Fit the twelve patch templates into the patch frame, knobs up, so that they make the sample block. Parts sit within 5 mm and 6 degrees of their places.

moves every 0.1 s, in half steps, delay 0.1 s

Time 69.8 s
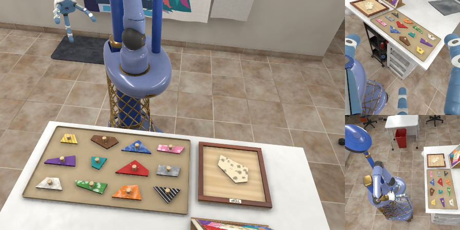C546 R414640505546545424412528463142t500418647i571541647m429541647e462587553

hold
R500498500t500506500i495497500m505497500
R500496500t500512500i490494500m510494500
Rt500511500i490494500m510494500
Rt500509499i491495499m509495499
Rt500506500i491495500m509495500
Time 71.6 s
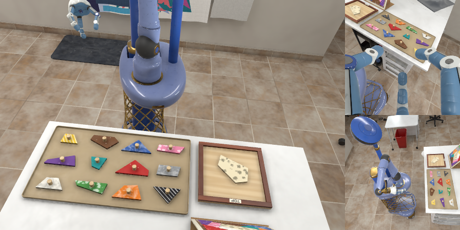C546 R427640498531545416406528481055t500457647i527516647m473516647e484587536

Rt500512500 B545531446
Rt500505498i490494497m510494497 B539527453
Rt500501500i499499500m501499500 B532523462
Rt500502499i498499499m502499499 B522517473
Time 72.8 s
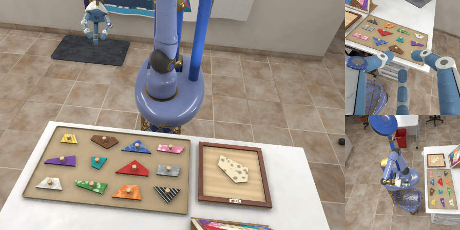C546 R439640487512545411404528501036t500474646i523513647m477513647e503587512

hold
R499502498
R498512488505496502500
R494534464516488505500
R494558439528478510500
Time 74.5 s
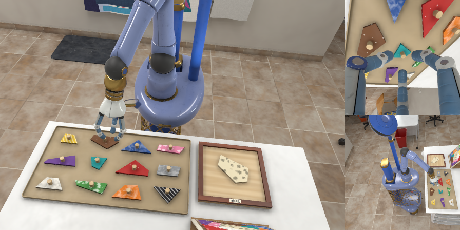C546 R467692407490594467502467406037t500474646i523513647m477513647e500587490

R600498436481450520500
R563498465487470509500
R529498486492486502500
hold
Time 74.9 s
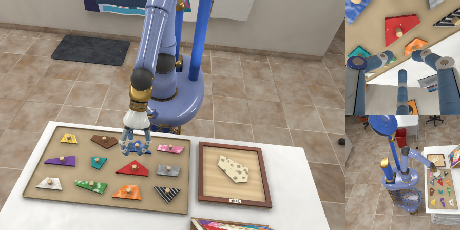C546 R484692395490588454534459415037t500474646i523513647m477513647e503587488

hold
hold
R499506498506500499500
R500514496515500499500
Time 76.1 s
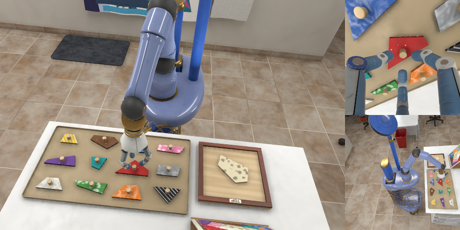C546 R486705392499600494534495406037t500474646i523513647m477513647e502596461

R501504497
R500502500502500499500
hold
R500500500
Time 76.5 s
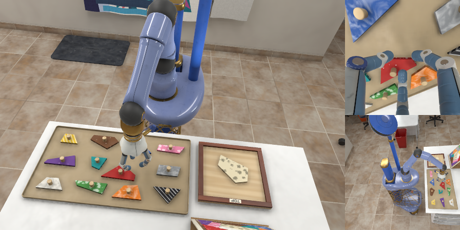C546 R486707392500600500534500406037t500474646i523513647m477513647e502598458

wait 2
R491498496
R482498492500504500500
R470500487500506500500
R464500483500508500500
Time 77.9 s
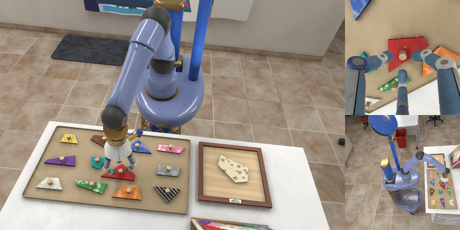C546 R474707387500600500526500403037t500474646i523513647m477513647e497602452

R500512500t500505500i495497499m505497499
R500522500
R502524499501500502500i495497500m505497500
R502522499t500505500i496498500m504497500
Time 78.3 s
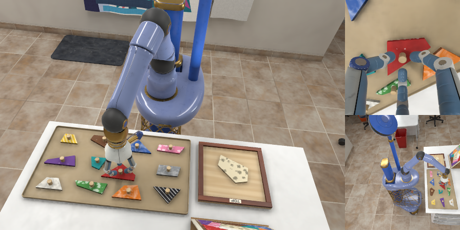C546 R474710386500600500526500403028t500478646i519511646m481511646e497603451

R501516502t500505500i496498500m504498500
R499508503i496497500m504497500
R500504500t500505500i496497500m504498500
Rt500505500i496497500m504498500
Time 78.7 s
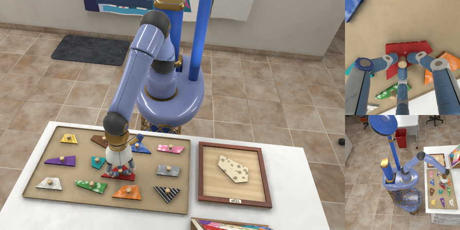C546 R474713387500600500526500403018t500483646i515509647m485509647e497604450

Rt500505500i495498500m505497500
R498500501t500504500i495498500
Rt500504498i494497497m506497497
R500500500t500508495i489493492m511493492
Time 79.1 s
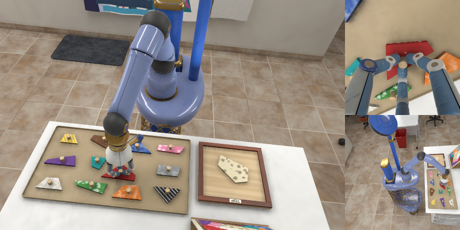C546 R474713387499600500526500403011t500487647i512507648m488507648e497604449

R500496500t500512493i484490489m516491489
R500480500i485491490
R503462501497500499500t500511494
R514458501486506503500
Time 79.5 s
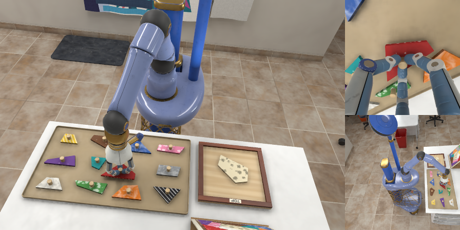C546 R474710386500600500526500403009t500488646i511506646m489506646e497603450

R530456502473516505500
R558448502462530501500
R584444499451542495500
R606454499449554482500
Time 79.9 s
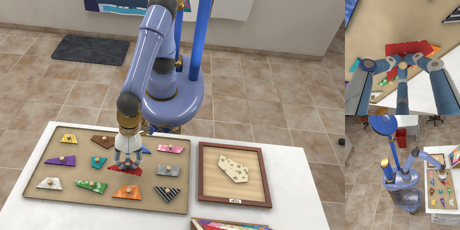C546 R481701386497598482514483403009t500488646i511506646m489506646e502595463

R622470497453560469500
R627484494469560460500
R628492492486558453500
R628500489500558450500
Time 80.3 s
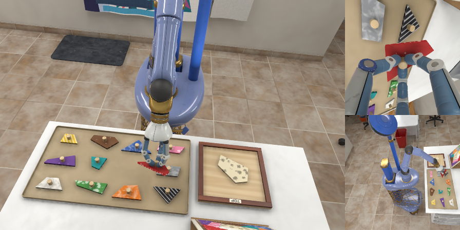C546 R509694385501588452461456419009t500488646i511506646m489506646e508589479

R629504491512560452500
R628514489531562460500
R626522488545562471500e584538438
R611526487551556486500
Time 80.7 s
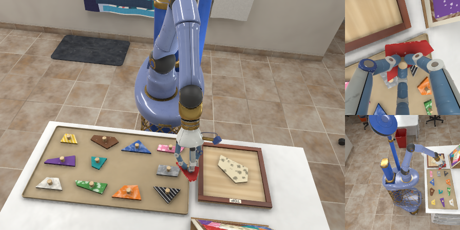C546 R537696383509593463418485444009t500488646i511506646m489506646e518591475

R590528489550546500500
R560528492542532506500
R535528492532518508500
R514530497518508504500
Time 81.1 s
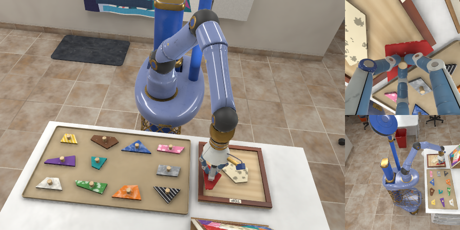C546 R555702382501600495405499469009t500488646i511506646m489506646e536604459

R502530499
R498518501
hold
hold
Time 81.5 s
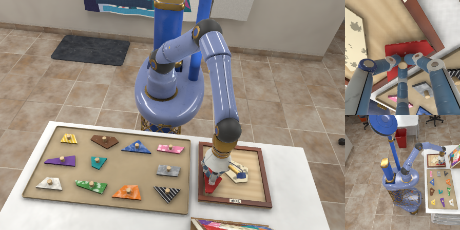C546 R556707382500600500404500471009t500488646i511506646m489506646e539610454

R500500500
hold
R500504500500504500500
R499508498499508498500
R499510498499506498500
R498510501
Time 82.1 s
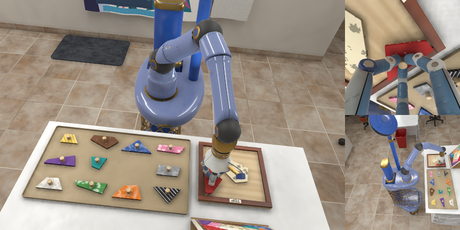C546 R556708382500600500403500474009t500488646i511506646m489506646e540610454

R500510500
R500508500
R496506497
R494506497
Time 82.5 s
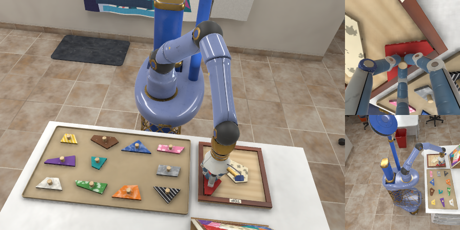C546 R556710382501600500403501475009t500488646i511506646m489506646e540611453

R496506497
R499506498
hold
hold
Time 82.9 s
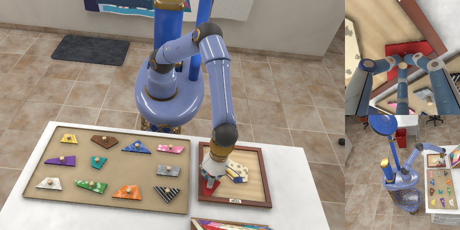C546 R555712381501600500403501475008t500488646i511506646m489506646e540611452

R500500500t500508496i488494493m510493494
Rt500503499i496498498m504498498
R500498500t500499500i501500500m499500500
R500496500t500499500i501501500m499501500
Rt500498500i501501500m499501500
R500494500t500498500i502501500m498501500
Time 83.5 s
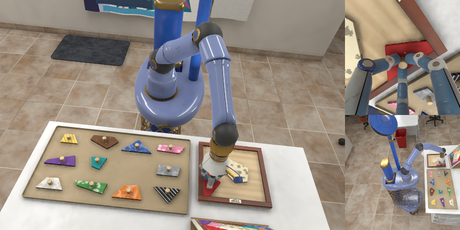C546 R555711381501600500403501475013t500486646i513507646m487507646e540611452

R500478500t500494500i505503500m495503500
R498460501497500499500t500489500i509505500m491505500
R486456503488500495500i508505500
R470458503476498493500
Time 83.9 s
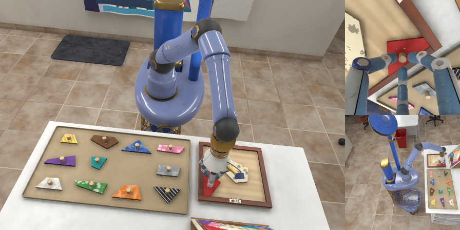C546 R555706381502600498403501475027t500478646i518510646m482511646e539609454

R443462504463494491500
R418466504454492491500
R394474506451492495500
R380484506454490503500
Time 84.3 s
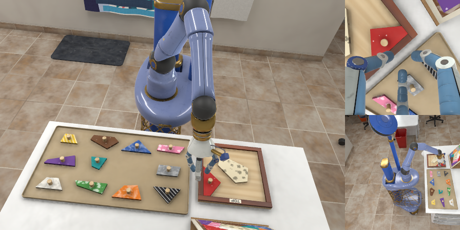C546 R540698381509595469404500471035t500475646i522513646m478513646e528597467

R376492507466490512500
R374494508482492517500
R374498508494494522500
R375500509499496523500
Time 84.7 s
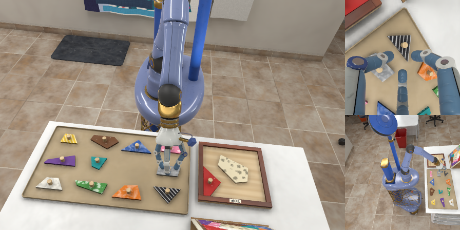C546 R516696382506587450407487466035t500475646i522513646m478513646e513590476

R374500512501496522500
R374500512503494521500
R373500515504494523500
R374500516504494523500
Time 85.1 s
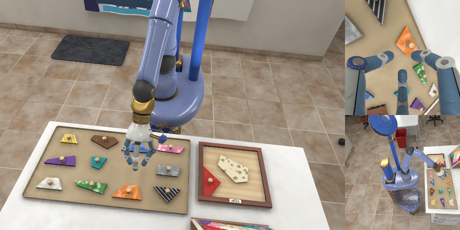C546 R485696384493587450413471461035t500475646i522513646m478513646e506590477

R376500520505494522500
R376500523507494521500
R376502523512494518500
R377502524518494515500
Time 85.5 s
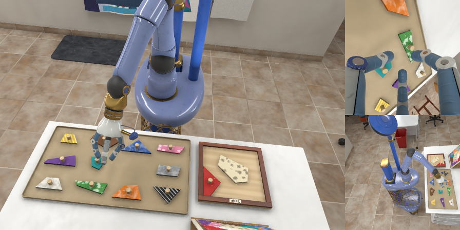C546 R458695388482587453420459455035t500475646i522513646m478513646e500590475

R377508524531494506500
R377516526543494495500
R389532522548492483500
R406542520547492477500
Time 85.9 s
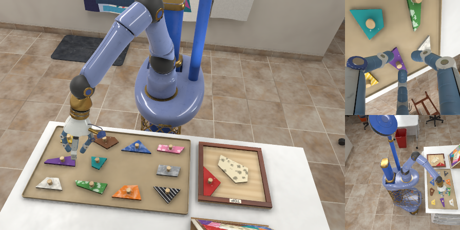C546 R431698394484596475424472442035t500475646i522513646m478513646e491596464

R434540513536496478500
R461530508524498482500
R482516505513498491500
hold
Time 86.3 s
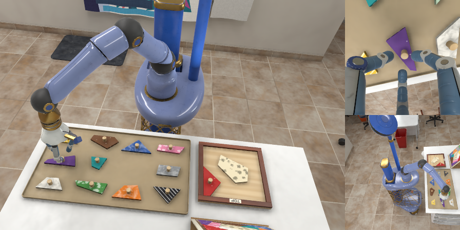C546 R419706397500600499424499435035t500475646i522513646m478513646e476611448

hold
hold
hold
hold
R503512496t500504500i496498500m504498500
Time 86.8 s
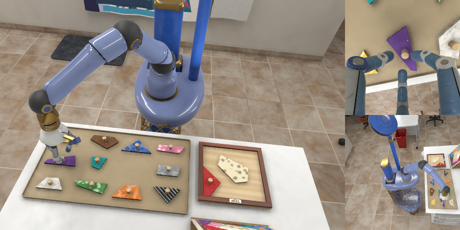C546 R419706397500600500424500435035t500475646i522513646m478513646e475612447

R502524492
R501526493
R500520496t500504500i496498500m504498500
R499514498t500504500i496498500m504498500
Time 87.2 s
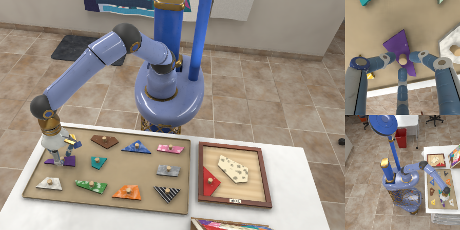C546 R419711396500600500424500435027t500478646i519511646m482511646e474614446

R500510500i496498500m504498500
Rt500504500i496498500m504497500
R500502500t500504500i496498500m504497500
Ri496497500m504497500
